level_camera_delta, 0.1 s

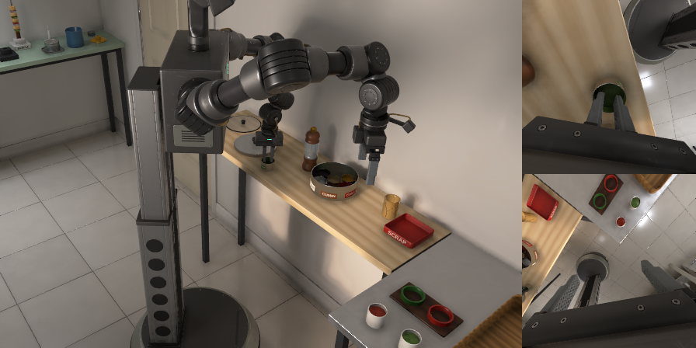R 298 708 1141, 0 100 0, 0 0 -100, 110. L 71 1138 1880, 0 100 0, -100 0 -7, 18. Base. Camera 1185, 2 54 84, 100 -4 0

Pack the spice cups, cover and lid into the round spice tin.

R500500501 L500509500500500500516 B500500500
